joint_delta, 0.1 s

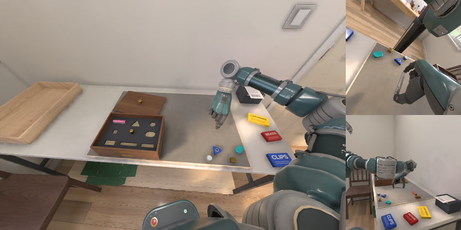R joints 84 69 -85 94 120 -107 -116, 406 -319 87, 0 0 -100, -82 57 0, 46, tips 15 5 125, 15 88 125, 6 44 64, -10 41 58, -21 41 52. Torso joints 582. Base. Head -14 49. Camera 128 -25 521, 64 -16 -76, -25 -97 0

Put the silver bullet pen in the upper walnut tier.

R539491498542549539624485t501519499i501482499m500501499r500500500l500500500 T498 B500500500 E501500
